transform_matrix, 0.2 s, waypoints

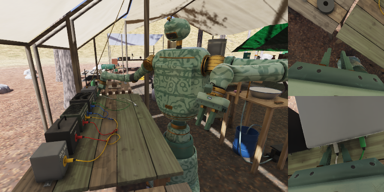R 258 -775 54, 33 -22 -92, -59 -80 -2, 30. L 396 325 177, 39 -10 -92, -25 -97 0, 31. Base. Camera 919 510 447, -69 -67 -29, -70 72 -1
right matrix: 0.735 -0.593 0.329 0.258 -0.553 -0.805 -0.216 -0.775 0.393 -0.023 -0.919 0.054; gripper: 0.030
left matrix: 0.888 -0.250 0.386 0.396 -0.229 -0.968 -0.100 0.325 0.398 0.001 -0.917 0.177; gripper: 0.031
base: 0.000 0.000 0.000

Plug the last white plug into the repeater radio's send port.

right matrix: 0.744 -0.579 0.333 0.248 -0.540 -0.815 -0.210 -0.765 0.393 -0.023 -0.919 0.075
left matrix: 0.888 -0.250 0.386 0.395 -0.229 -0.968 -0.100 0.325 0.398 0.001 -0.917 0.177
